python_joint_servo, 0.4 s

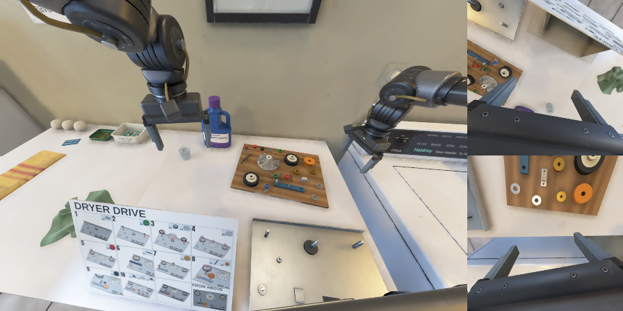R joints 122 53 -135 85 -74 20 27, 522 -519 173, 0 0 -100, 100 0 0, 110. L joints 155 3 -139 109 -28 49 -165, 449 90 356, 0 0 -100, 0 100 0, 110. Torso joints 768. Base. Camera 133 -8 608, 72 -6 -69, -9 -100 0
right.servo_j([2.132, 0.932, -2.349, 1.483, -1.289, 0.347, 0.469])
right.gripper.move(0.110)
left.servo_j([2.701, 0.046, -2.429, 1.908, -0.493, 0.857, -2.874])
left.gripper.move(0.110)
torso.move(0.768)
base.move(0.000, 0.000, 0.000)

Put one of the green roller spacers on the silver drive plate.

right.servo_j([2.131, 0.931, -2.348, 1.482, -1.288, 0.347, 0.469])
left.servo_j([2.704, 0.047, -2.428, 1.910, -0.493, 0.858, -2.874])
base.move(0.008, 0.001, 0.209)
